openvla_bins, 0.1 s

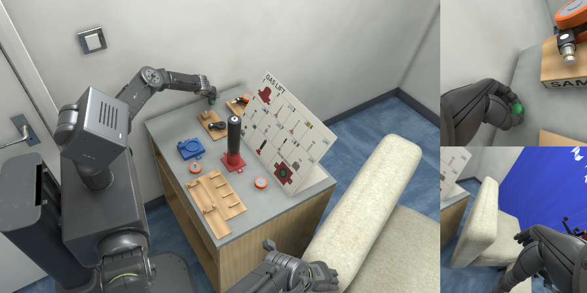R 209 319 799, 1 64 76, 95 -24 19, 81, tips 13 -10 103, 18 89 104, 3 90 105, -11 90 102, -24 88 86. L -41 -217 1634, 1 64 76, -31 73 -61, 14, tips 13 -26 104, 21 -53 106, 5 -52 105, -8 -34 49, -18 -33 45. Base. Camera 1865, -1 -64 -77

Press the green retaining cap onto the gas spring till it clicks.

128 128 128 128 128 128 255 128 128 128 128 128 128 128 128 128 128 128 128 128 128 128 129 126 124 128 128 128 0 128 128 128 128 128 128 128 128 128 128 128 128 128 128 128 128 128 128
